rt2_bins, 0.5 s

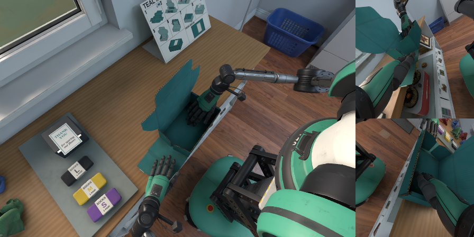R 397 -121 787, -1 -21 -98, 17 96 -21, 32, tips 55 104 74, 27 144 97, 4 158 96, -18 147 96, -40 123 85. L 339 253 760, 10 -23 -97, -39 89 -25, 30, tips 57 -103 74, 26 -143 98, 5 -153 102, -18 -145 97, -40 -123 85. Base. Camera 248 317 1545, 27 -37 -89, -77 -64 3

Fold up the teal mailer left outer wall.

0 128 128 128 128 128 128 210 128 128 128 128 128 128 129 129 128 128 128 128 128 128 128 47 117 127 129 129 187 179 128 128 128 128 129 130 128 128 128 128 128 128 128 128 128 128 128 128
